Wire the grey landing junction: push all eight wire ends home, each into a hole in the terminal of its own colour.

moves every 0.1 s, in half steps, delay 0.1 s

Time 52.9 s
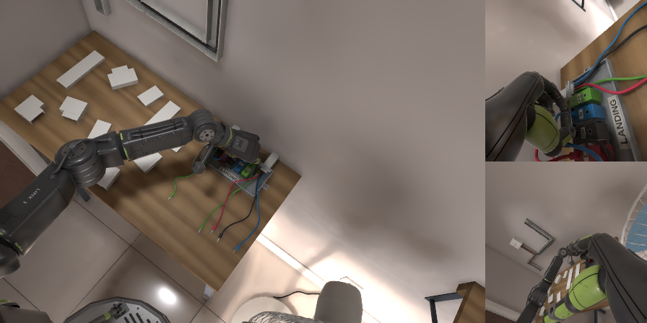C565 R506665230431501573573501569096t515488623i521606624m504606625r487607622l472604602e507712122 L529750366518595526406509532000t518461604i520449605m507455563r490457556l478458551e430706339

L496520505t499506504i498490502m499501509l501502507
L498508501t499509505i498488503m499501505r500501507
L495490496t500511505i498487503m500500503l500500504
L485472491498502501500i499495501m500500502r500500502
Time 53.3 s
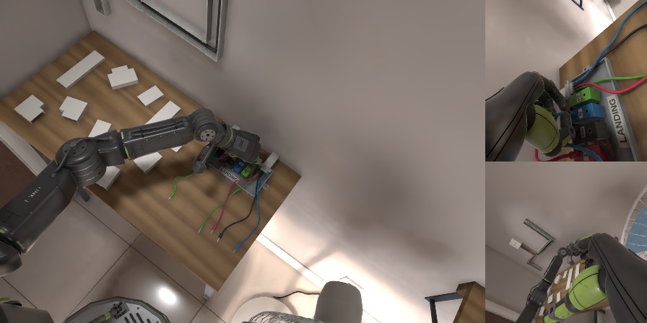C565 R507665231431501573573501569096t515488623i521606624m504606625r487607622l472604602e507712122 L529750366516595526406507532000t517463604i518441607m506457570r490460563l479461557e429705339

L457460480491506505500t500506501r500500501l500500501e457478522
L426456468485510509500i500502500m500500503r500500501
L408472461480514513500
L404492458474516516500t500498499
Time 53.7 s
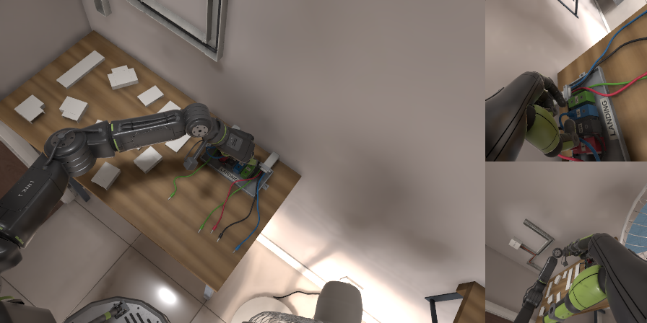C565 R507665231431501572572501569096t515488623i521606624m504606625r487607622l472604602e507713122 L521744362512597520407505536011t518473608i518436608m506457572r490460565l478461559e421702343

L405508460474518518500t500496499
L408516461475518520500t500496499
L407522459475516520500
L407526459477516519500
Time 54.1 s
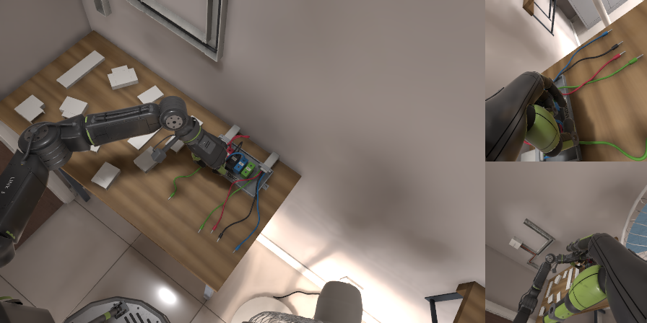C565 R507665231431501572573501569096t515488623i521606624m504606625r487607622l472604602e507712122 L498745351500600499412500548008t518470607i518437608m506457574r490460566l478461559e405704346

L410538461480514517500e447506502
L420548465485512514500
L439542474490508511500
L463530483494504509500
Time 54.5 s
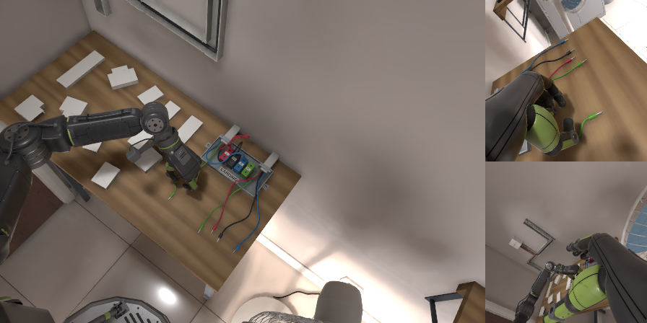C565 R507665231431501572573501569096t515488623i521606624m504606625r487607622l472604602e507712122 L481753344489599487417498556008t518469607i518437608m506457574r490460566l478461559e396705346

L483514492
L493504497
hold
hold
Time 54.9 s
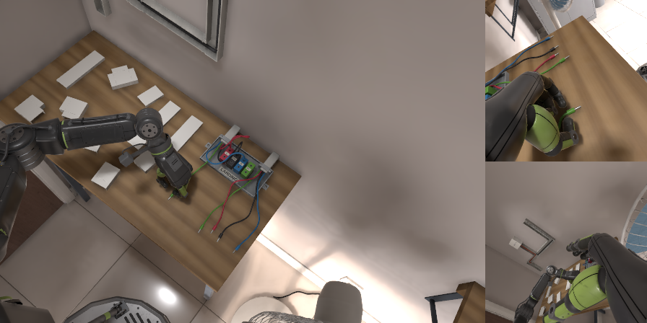C565 R507665231431501573573501569096t515488623i521606624m504606625r487607622l472604602e507712122 L476757341485598484418496557008t518469607i518437608m506457574r490460566l478461559e393706346

L504508495499502498500
L508518490
L508522490501502497500
L506520494500502496500
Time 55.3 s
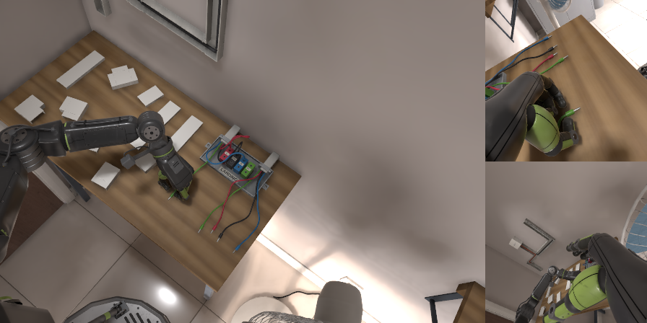C565 R507665231431501573573501569096t515488623i521606624m504606625r487607622l472604602e507712122 L477760340485598484419497558008t518469607i518437608m506457574r490460566l478461559e394708346

L502516496
L499512498
hold
L497504499t500501500i500501500
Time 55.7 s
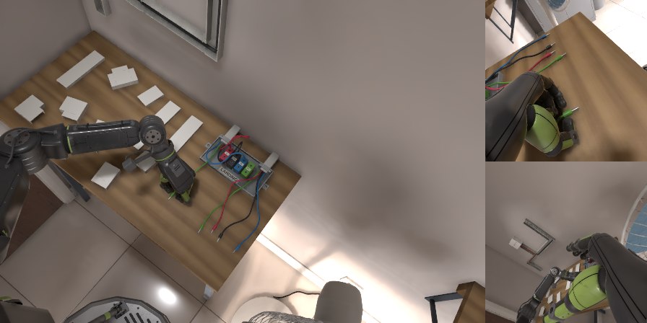C565 R507665231431501572573501569096t515488623i521606624m504606625r487607622l472604602e507712122 L478763340487598484419499559007t518469606i518437608m506457574r490460566l478461559e395709345

Lt500497498i501504498m500500499r500500499l501500499
Lt500493497i501508496m500500497r500500497l501500497
Lt501487495i502512494
Lt501489496i502510496m500500497r500500497l501500497
Lt501491497i501508497m500500497r500500497
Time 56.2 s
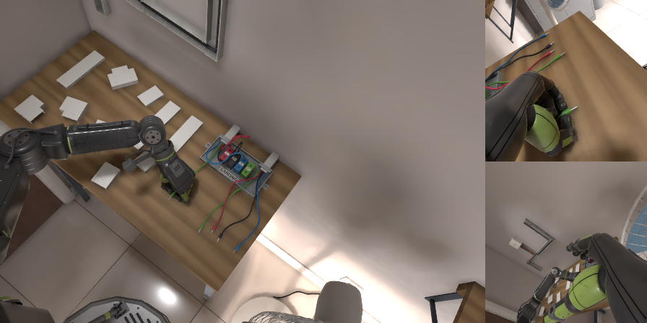C565 R507665231431501572573501569096t515488623i521606624m504606625r487607622l472604602e507712122 L478763340487598484419499559000t518463603i519444604m506457571r490460563l479461557e395710345

Li502509497m500500497l500500498
Lt501491496i502510496m500500497r500500497l500500498
Lt501490495i502511495m500500497l500500498
Lt501489494i501511494m500500497r500499497l500499498
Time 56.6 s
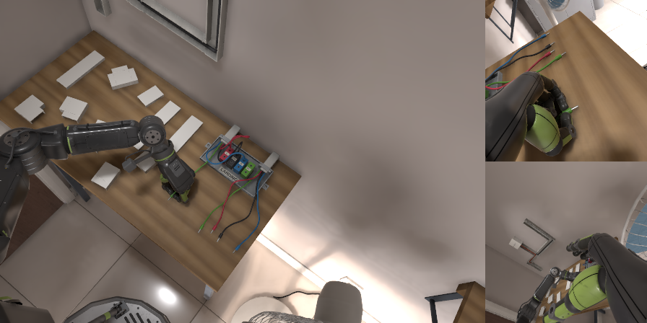C565 R507665231431501572573501569096t515488623i521606624m504606625r487607622l472604602e507712122 L478763340487598484419499559000t518462605i521444606m507457567r490460560l479461554e395710345

hold
Lt501488494i502512494m500499498r500499498l500499498
L497500499t502485492i503514492r500499499l500499499
L497494499t503477484i505522484m500499499r500498499
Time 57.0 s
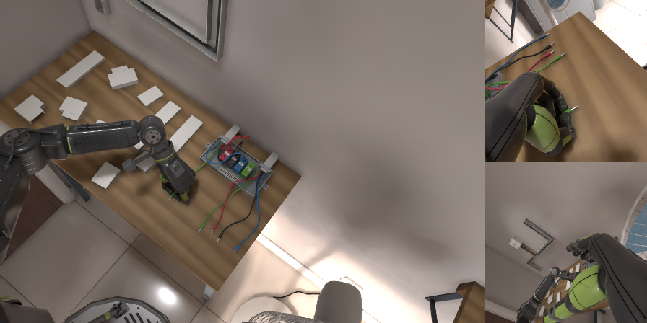C565 R507665231431501573573501569096t515488623i521606624m504606625r487607622l472604602e507712122 L478763340487598484419499559000t518462605i519445607m507456564r490459557l478459552e395710345

L500486500t504473480i505525480
L507476503509498495500t504474481i505524481m500499499
L515468505514496489500t504477484i505522484m500499498r499499498l500499499
L524462509521494485500t503481487i504519487m500499498l500499498
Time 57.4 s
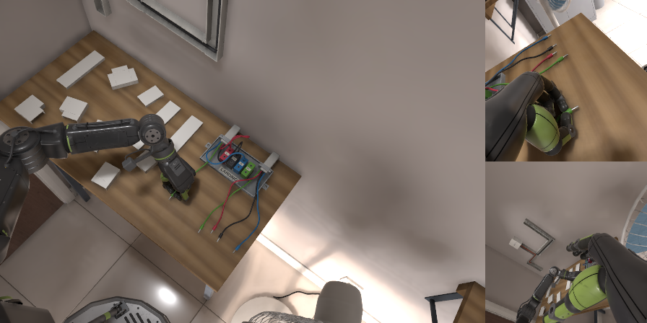C565 R507665232431501572573501569096t515488623i521606624m504606625r487607622l472604602e507712122 L479761340488598486419499558000t518461606i519445608m507455563r490457557l478459551e394709345

L533460512525492480500t502484490i503516490m500499498
L540462515527492479500t502485491i503515491m500500499
L543468516528492480500m500500501
L547474516528492480500
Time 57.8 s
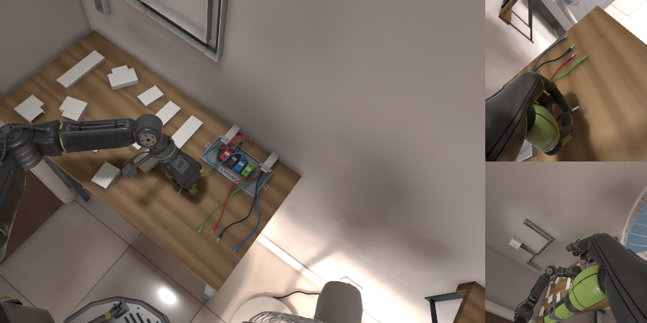C565 R507665231431501572572501569096t515488623i521606624m504606625r487607622l472604602e507712122 L487753344502600504416500554000t518462606i519445608m507454561r489457555l478458550e393706346

L548478517528492480500e514490503
L551480518528492480500r500500501l500500501
L554480519529492482500
L555480520529492482500
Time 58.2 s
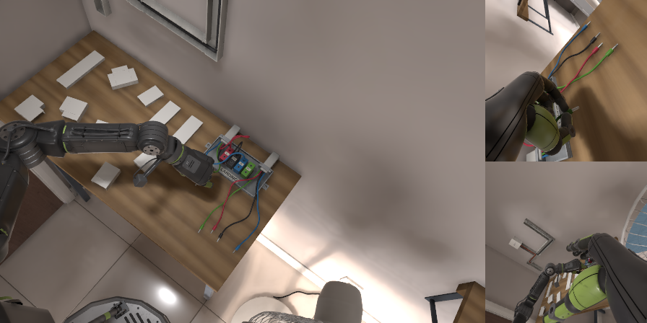C565 R507665231431501572572501569096t515488623i521606624m504606625r487607622l472604602e507712122 L498748348515596525413501549000t518462607i519445609m507454562r489457555l478458550e396704347

L559482523531492481500t502483490i503516489m500501501
L559484523531490481500t502485491i503515490
L559486523529490482500t502483490i503516489
L556490522530492484500t503481487i504519486
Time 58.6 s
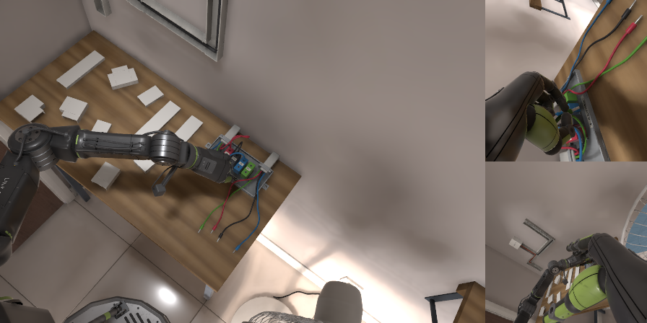C565 R507665231431501573573501569096t515488623i521606624m504606625r487607622l472604602e507712122 L512744354525585547410503543000t517461607i519445609m507455563r490457556l477458551e403706346

L553494521532492483500t503478484i504521483
L549496519533492485500t504476482i505523481
L547494518531492486500t505473479i506525479
L541496517531492486500t506471476i507527476
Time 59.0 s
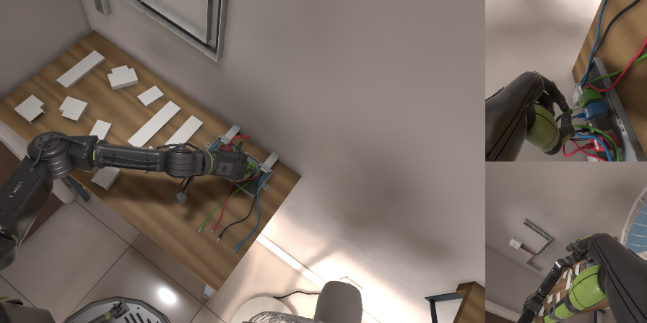C565 R507665231431501573573501569096t515488623i521606624m504606625r487607622l472604602e507712122 L524742360531568566408504539000t517461607i519445609m507455563r490457556l477458551e412710343

L534498514533492485500
L525508510533492485500t505472476
L517516508531492486500
L508516505524494490500
